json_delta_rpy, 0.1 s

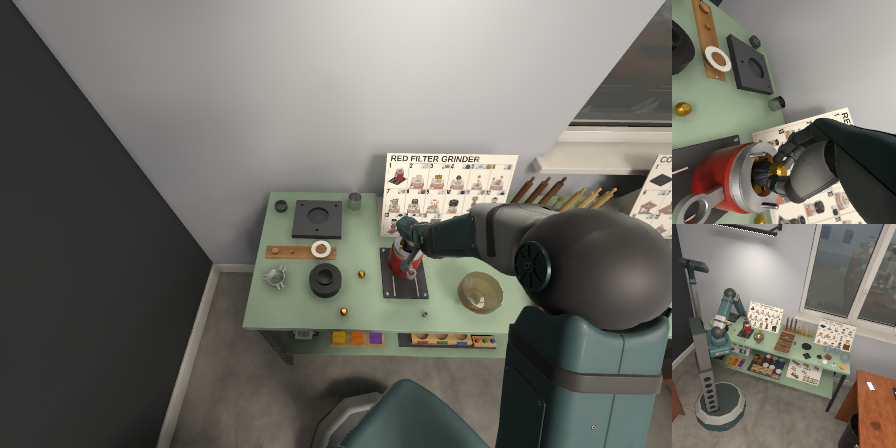R 443 419 163, 35 -10 -93, 28 96 0, 16, tips 16 32 124, 24 62 125, 6 65 125. Base. Head 49 54. Camera -13 229 861, 38 44 -81, 76 -65 0

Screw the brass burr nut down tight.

{"arm": {"grip": 0.00, "thumb": {"thumb_x": -0.3, "thumb_y": 1.5, "thumb_z": 0.2}, "index": {"index_x": -0.7, "index_y": -1.4, "index_z": 0.4}, "middle": {"middle_x": 0.1, "middle_y": -1.2, "middle_z": -0.3}}}
